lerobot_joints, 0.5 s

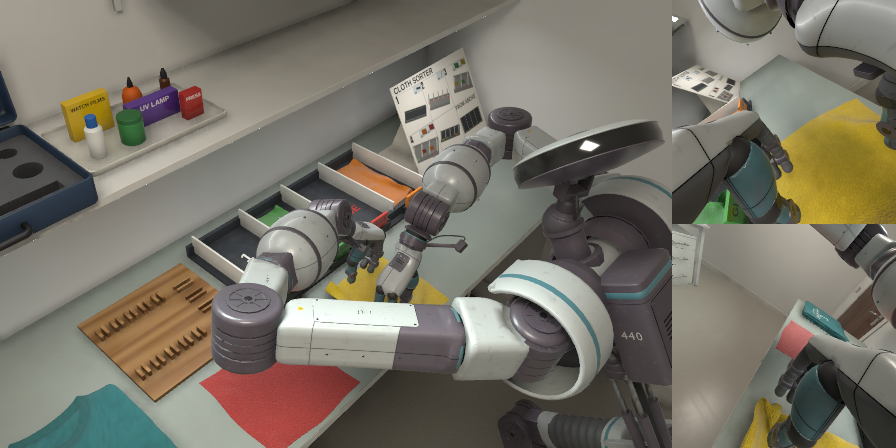R joints 119 31 -91 134 75 -50 14, 432 139 58, -1 7 -100, -3 100 7, 40, tips 17 8 153, 30 68 155, 6 69 155. L joints 134 51 -108 121 107 -43 -28, 591 51 44, 0 -1 -100, -3 100 -1, 40, tips 17 -8 153, 30 -68 154, 6 -69 154. Torso joints 309. Base. Camera -142 965 1131, 53 -57 -63, -72 -69 2
{"right_j1.pos": 119.1, "right_j2.pos": 31.4, "right_j3.pos": -91.1, "right_j4.pos": 133.8, "right_j5.pos": 74.9, "right_j6.pos": -50.1, "right_j7.pos": 14.1, "right_grip.pos": 34, "right_thumb_x.pos": 16.7, "right_thumb_y.pos": 7.9, "right_thumb_z.pos": 153.4, "right_index_x.pos": 30.1, "right_index_y.pos": 68.0, "right_index_z.pos": 155.0, "right_middle_x.pos": 5.8, "right_middle_y.pos": 68.7, "right_middle_z.pos": 154.9, "left_j1.pos": 134.3, "left_j2.pos": 50.6, "left_j3.pos": -108.1, "left_j4.pos": 120.5, "left_j5.pos": 106.9, "left_j6.pos": -43.0, "left_j7.pos": -27.9, "left_grip.pos": 34, "left_thumb_x.pos": 17.3, "left_thumb_y.pos": -8.0, "left_thumb_z.pos": 152.7, "left_index_x.pos": 30.0, "left_index_y.pos": -68.0, "left_index_z.pos": 154.3, "left_middle_x.pos": 5.8, "left_middle_y.pos": -68.6, "left_middle_z.pos": 154.4, "t1.pos": 309.0, "forward.pos": 0.0, "left.pos": 0.0, "turn_left.pos": 0.0}

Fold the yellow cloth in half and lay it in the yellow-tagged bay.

{"right_j1.pos": 117.1, "right_j2.pos": 28.5, "right_j3.pos": -90.1, "right_j4.pos": 132.2, "right_j5.pos": 71.4, "right_j6.pos": -48.5, "right_j7.pos": 16.1, "right_grip.pos": 34, "right_thumb_x.pos": 16.8, "right_thumb_y.pos": 7.9, "right_thumb_z.pos": 153.1, "right_index_x.pos": 30.1, "right_index_y.pos": 67.9, "right_index_z.pos": 155.0, "right_middle_x.pos": 5.8, "right_middle_y.pos": 68.9, "right_middle_z.pos": 155.0, "left_j1.pos": 133.3, "left_j2.pos": 50.5, "left_j3.pos": -108.3, "left_j4.pos": 120.2, "left_j5.pos": 106.0, "left_j6.pos": -42.4, "left_j7.pos": -28.2, "left_grip.pos": 33, "left_thumb_x.pos": 17.5, "left_thumb_y.pos": -7.7, "left_thumb_z.pos": 152.7, "left_index_x.pos": 30.1, "left_index_y.pos": -67.7, "left_index_z.pos": 154.0, "left_middle_x.pos": 5.8, "left_middle_y.pos": -69.4, "left_middle_z.pos": 154.6, "t1.pos": 309.0, "forward.pos": -0.1, "left.pos": 0.0, "turn_left.pos": 0.0}
